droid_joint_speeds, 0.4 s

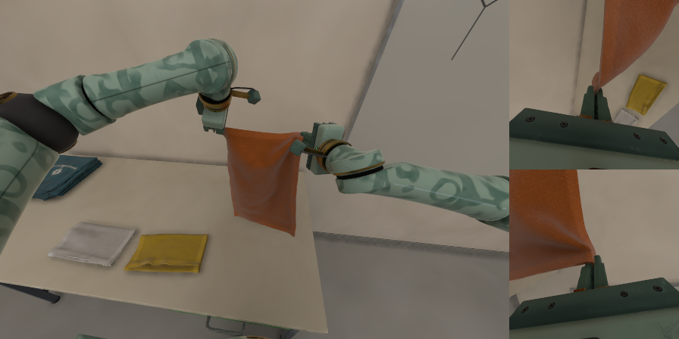R joints 81 40 -83 124 32 -80 16, 539 -78 1340, 93 29 -22, 23 0 97, 3. L joints 100 31 -82 97 109 -123 17, 545 166 1346, 51 19 -84, -85 0 -52, 3. Torso joints 527. Base. Head 7 40. Camera 105 10 1575, 76 9 -64, 12 -99 0

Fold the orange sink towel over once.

[0.00, 0.00, 0.00, 0.00, 0.00, 0.00, 0.00, 0.99, 0.00, 0.00, 0.00, 0.00, 0.00, 0.00, 0.00, 0.99, 0.000, 0.000, 0.000, 0.000, 0.00, 0.00]
